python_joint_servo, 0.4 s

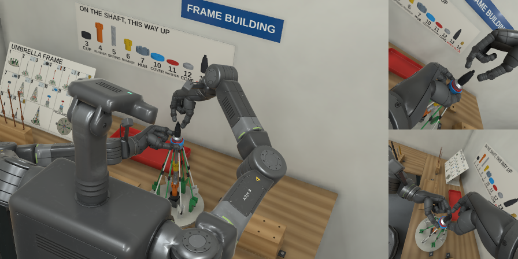R joints 90 7 -65 59 94 -76 -11, 551 79 358, -19 9 -98, 42 91 0, 13, tips 15 27 124, 15 67 125, 6 44 74, -10 40 66, -21 39 59. L joints 48 49 -62 116 -2 -39 147, 546 85 281, 45 -86 -26, -88 -47 1, 20, tips 15 -22 124, 16 -72 125, 6 -44 64, -10 -41 57, -21 -41 51. Torso joints 280. Base. Camera -572 -457 1247, 74 32 -59, 44 -90 6
right.servo_j([1.573, 0.119, -1.134, 1.031, 1.640, -1.324, -0.196])
right.gripper.move(0.013)
right.move_thumb(0.015, 0.027, 0.124)
right.move_index(0.015, 0.067, 0.125)
right.move_middle(0.006, 0.044, 0.074)
right.move_ring(-0.010, 0.040, 0.066)
right.move_little(-0.021, 0.039, 0.059)
left.servo_j([0.842, 0.848, -1.088, 2.033, -0.042, -0.681, 2.568])
left.gripper.move(0.020)
left.move_thumb(0.015, -0.022, 0.124)
left.move_index(0.016, -0.072, 0.125)
left.move_middle(0.006, -0.044, 0.064)
left.move_ring(-0.010, -0.041, 0.057)
left.move_little(-0.021, -0.041, 0.051)
torso.move(0.280)
base.move(0.000, 0.000, 0.000)

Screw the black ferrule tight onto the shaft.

right.servo_j([1.513, 0.135, -1.150, 1.065, 1.613, -1.279, -0.203])
right.move_thumb(0.014, 0.027, 0.124)
right.move_ring(-0.010, 0.040, 0.065)
right.move_little(-0.022, 0.039, 0.059)
left.servo_j([0.815, 0.829, -1.071, 2.045, -0.091, -0.727, 2.586])
left.gripper.move(0.005)
left.move_thumb(0.018, -0.051, 0.115)
left.move_index(0.019, -0.044, 0.115)
left.move_middle(0.006, -0.045, 0.063)
left.move_ring(-0.010, -0.044, 0.056)
